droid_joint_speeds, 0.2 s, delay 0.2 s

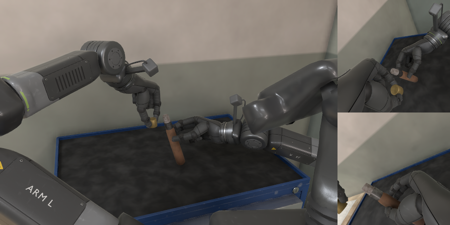R joints 86 21 -71 102 -128 34 -70, 503 169 102, -17 94 -29, 99 17 -1, 19, tips 15 29 124, 24 63 125, 6 64 125, -10 42 56, -22 42 51. L joints -5 125 36 106 134 -54 4, 447 232 179, 1 -16 -99, -85 52 -9, 8, tips 15 -30 124, 15 -62 125, 7 -45 63, -10 -43 56, -22 -42 51. Torso joints 206. Camera -214 222 494, 91 -5 -41, -4 -100 1

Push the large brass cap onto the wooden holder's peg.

[0.00, 0.00, 0.00, 0.00, -0.01, 0.01, 0.00, 0.95, 0.000, 0.000, 0.000, 0.000, 0.000, 0.000, 0.000, 0.000, 0.000, 0.000, 0.000, 0.000, 0.000, 0.000, 0.000, -0.20, 0.16, 0.03, -0.14, 0.06, 0.26, 0.19, 1.00, 0.000, 0.000, 0.000, 0.000, 0.000, 0.000, 0.000, 0.000, 0.000, 0.000, 0.000, 0.000, 0.000, 0.000, 0.000, 0.000]
